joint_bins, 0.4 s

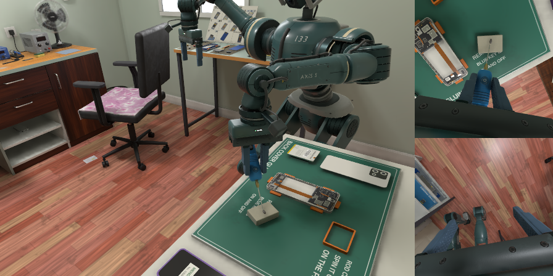R joints -26 135 40 109 -51 82 -138, 398 -252 193, 0 0 -100, 0 -100 0, 110. L joints 106 40 -107 58 98 -90 -98, 594 368 92, 4 9 -100, 92 -40 0, 29. Torso joints 254. Base. Camera 967 781 492, -45 -75 -49, -84 54 -5

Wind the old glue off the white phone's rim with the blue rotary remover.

128 128 128 128 128 128 128 255 131 130 129 133 128 126 131 0 128 128 128 128
